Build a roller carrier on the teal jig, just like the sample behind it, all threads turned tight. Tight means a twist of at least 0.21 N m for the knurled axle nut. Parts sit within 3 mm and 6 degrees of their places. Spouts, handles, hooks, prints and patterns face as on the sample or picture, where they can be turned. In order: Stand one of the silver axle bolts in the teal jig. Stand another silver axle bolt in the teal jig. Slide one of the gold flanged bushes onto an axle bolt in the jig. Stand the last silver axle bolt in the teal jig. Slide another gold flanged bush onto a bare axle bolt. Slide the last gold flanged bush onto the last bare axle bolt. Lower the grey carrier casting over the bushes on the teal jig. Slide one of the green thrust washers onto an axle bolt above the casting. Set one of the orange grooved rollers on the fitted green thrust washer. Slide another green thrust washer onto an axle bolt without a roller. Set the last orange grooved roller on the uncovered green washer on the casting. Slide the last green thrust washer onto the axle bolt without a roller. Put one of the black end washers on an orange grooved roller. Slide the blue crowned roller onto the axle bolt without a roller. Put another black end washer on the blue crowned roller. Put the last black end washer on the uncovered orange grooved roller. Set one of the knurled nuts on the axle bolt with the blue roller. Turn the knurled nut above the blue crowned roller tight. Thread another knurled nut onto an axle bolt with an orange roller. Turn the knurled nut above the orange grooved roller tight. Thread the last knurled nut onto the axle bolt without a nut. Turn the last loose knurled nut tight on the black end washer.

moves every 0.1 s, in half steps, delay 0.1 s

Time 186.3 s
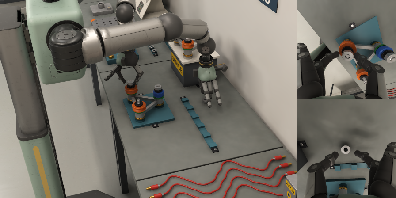C535 R549760631500600500526500404042t500470645i523601631m500529646r477600631e509654576 L467742637500600500597500477037t500529645i523401632m500474646r477399631e470633700

L498500497500392500500
L499498496500392500500
L498498497498390501500e499508506
L499498498498390501500
L499500498500390500500
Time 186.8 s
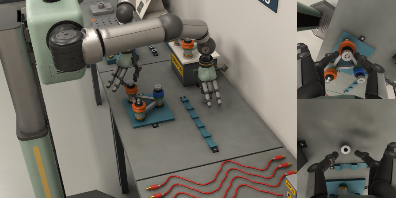C535 R549760631500600500526500404042t500470645i523601631m500529646r477600631e509654576 L467742637500600500569500572037t500529645i523401633m500474646r477399631e471635700

L499500498500390500500t500498500m500501500r500498498e499508506
L501500497499392498500t500495500m500505500
L501498497500398500500t500495500
L499498498500436500500t500495500m500505500
L499498498500476500500t500495500m500505500
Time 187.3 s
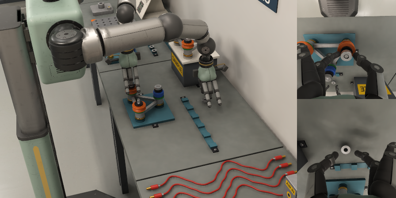C535 R549761631500600500526499404042t500470645i523601631m500529646r477600631e509654576 L467742636500600500475500597031t500525645i523401633m500477646r477400631e471638701

Lt500495500m500500501
Lt500499500m500502500
L497500499500508500500t500495498i500497498m500509497r500499499
L496500498500546500500t500490496i500501500m500518493r500502502e499492498
L496500498502588499500t500486494i500504503m500524490r500505504
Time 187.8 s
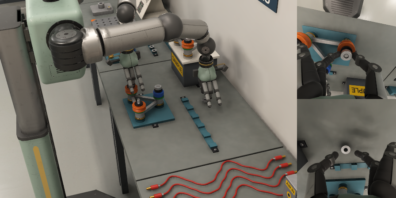C535 R549760631500600500526499404042t500470645i523601631m500529646r477600631e509654576 L467742637500600500467500595026t500522645i523401632m500478647r477400632e471638702

L498498497502606499500i500506505m500522491r500507505
L496498498500610500500t500486495i500506505m500523491r500507505e498492497
L497498499500610500500i500507505r500507505
L497498499502608499500m500522491r500507504
L497498499502610499500i500505503r500506504
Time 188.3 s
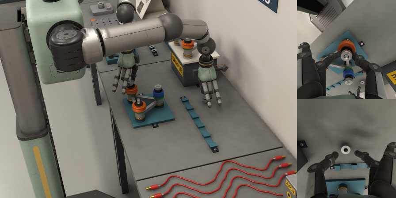C535 R549761631500600500526500404042t500470645i523601631m500529646r477600631e509654576 L467742637500600500557500582023t500521644i523408638m500480646r477409638e471635701

L496498498502612499500i500505503r500505503e499490496
L499498498502610499500i500505503r500505503
L499498498503610501500i500505503r500503501
L497498499503610501500e502492499
L497498499502610499500i500503501r500502501
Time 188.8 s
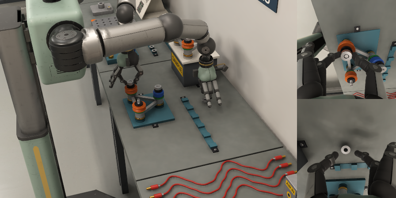C535 R549760631500600500526500404042t500470645i523601631m500529646r477600631e509654576 L467742637500600500600500493023t500521644i523415642m500480646r477417643e471634700

L499498498500610500500r500504502e497490499
L499498498500610500500
L500498500502610499500i500503501r500502501
L498498501502610499500i500504502r500501500e499492498
L499498498502610499500
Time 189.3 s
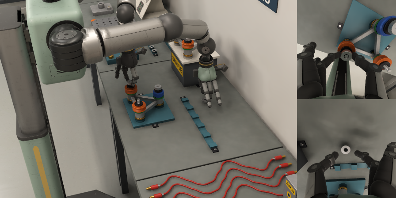C535 R549761631500600500526500404042t500470645i523601631m500529646r477600631e509654576 L467742637500600500546500411023t500521644i523419644m500480646r477421645e471632699

L499498498500610500500
L499498498500608500500e498490497
L500498500502610499500
L499498498502610499500
L501498497502608499500t500489496m500517494r500501500
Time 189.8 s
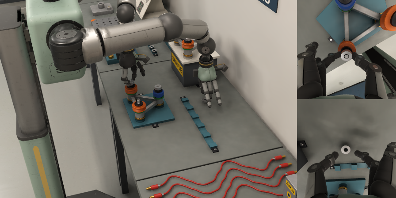C535 R549761631500600500526499404042t500470645i523601631m500529646r477600631e509654576 L467742637500600500446500416023t500521644i523422645m500480646r477422645e471629697

L501498497502610499500t500496499m500506498r500501500e500490493
L499498498502596499500t500501500m500499500r500499500
L497498499500520500500r500499500
L497498499498440501500t500501500
L497498499498402501500t500501500m500499500e498506504
